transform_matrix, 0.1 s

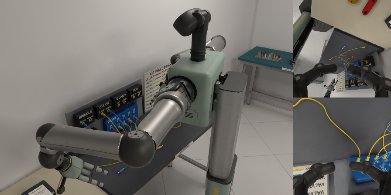R 373 -376 194, 30 9 -95, 18 97 15, 24, tips 0 -21 129, 23 101 130, 0 20 130, -23 102 129. L 347 495 329, 5 -56 -83, 99 10 -1, 17, tips 0 18 129, 23 -103 129, 0 -16 131, -23 -103 129. Base. Camera -224 1082 1077, 38 -79 -47, -90 -43 -2
right matrix: -0.938 0.183 0.296 0.373 0.218 0.972 0.090 -0.376 -0.271 0.149 -0.951 0.194; gripper: 0.024; thumb: 0.000 -0.021 0.129; index: 0.023 0.101 0.130; middle: 0.000 0.020 0.130; ring: -0.023 0.102 0.129
left matrix: -0.087 0.995 0.050 0.347 0.824 0.100 -0.557 0.495 -0.559 -0.007 -0.829 0.329; gripper: 0.017; thumb: 0.000 0.018 0.129; index: 0.023 -0.103 0.129; middle: 0.000 -0.016 0.131; ring: -0.023 -0.103 0.129
base: 0.000 0.000 0.000

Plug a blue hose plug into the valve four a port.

right matrix: -0.949 0.150 0.278 0.334 0.179 0.981 0.081 -0.420 -0.261 0.126 -0.957 0.175; index: 0.023 0.102 0.130; ring: -0.023 0.103 0.129
left matrix: -0.087 0.995 0.050 0.347 0.824 0.100 -0.558 0.495 -0.560 -0.008 -0.829 0.329; index: 0.023 -0.102 0.130; middle: 0.000 -0.017 0.131
